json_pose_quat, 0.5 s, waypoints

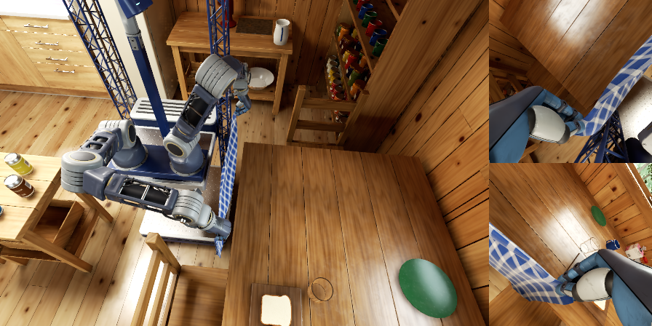R 552 338 272, 0 -17 -99, 0 99 -17, 0, tips 13 33 105, 18 43 106, 4 43 106, -10 38 102. L -47 339 270, 0 -50 -87, 0 -87 50, 0, tips 13 -33 104, 18 -42 106, 3 -39 104, -11 -38 102. Camera 866 434 1116, -59 -3 -81, -9 100 2
{"right": {"position": [0.552, 0.338, 0.272], "rotation": [0.001, 0.002, -0.996, 0.085], "gripper": 0.000, "thumb": [0.013, 0.033, 0.105], "index": [0.018, 0.043, 0.106], "middle": [0.004, 0.043, 0.106], "ring": [-0.010, 0.038, 0.102]}, "left": {"position": [-0.047, 0.339, 0.270], "rotation": [0.259, 0.966, 0.001, 0.002], "gripper": 0.000, "thumb": [0.013, -0.033, 0.104], "index": [0.018, -0.042, 0.106], "middle": [0.003, -0.039, 0.104], "ring": [-0.011, -0.038, 0.102]}}

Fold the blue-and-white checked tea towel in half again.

{"right": {"position": [0.552, 0.341, 0.232], "thumb": [0.020, 0.077, 0.076], "index": [0.014, 0.015, 0.088], "middle": [0.004, 0.029, 0.098]}, "left": {"position": [-0.048, 0.342, 0.231], "thumb": [0.019, -0.070, 0.078], "index": [0.015, -0.017, 0.090], "middle": [0.004, -0.029, 0.097], "ring": [-0.010, -0.039, 0.102]}}
